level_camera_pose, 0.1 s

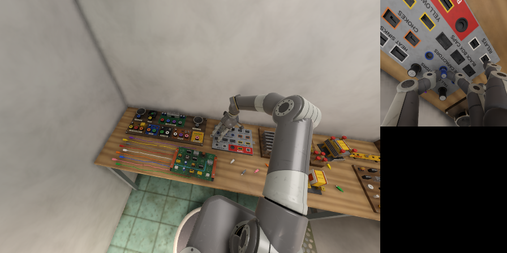R 262 875 606, -3 100 -2, -83 -3 -56, 9, tips 0 -17 175, 30 100 175, 0 15 178, -30 100 175. Base. Head 26 53. Camera 929, 0 80 59, 100 0 0
R566719402497600498417497444009t500500500i500500500m500500500r500500500 B500500500 E500500

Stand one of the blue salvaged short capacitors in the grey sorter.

R566719402497600498417497444000t500526487m500459476 E499500
